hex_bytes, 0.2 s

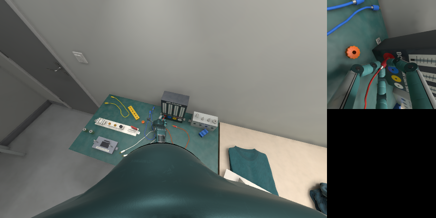R -1 842 448, 35 57 75, 81 -58 7, 12, tips 0 -11 153, 20 11 153, -8 4 154. Base. Camera 1695, 0 83 55, 100 0 0

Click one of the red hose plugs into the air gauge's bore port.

82181B834800800800FFF80089F79873B78D7838C378F76B800800800
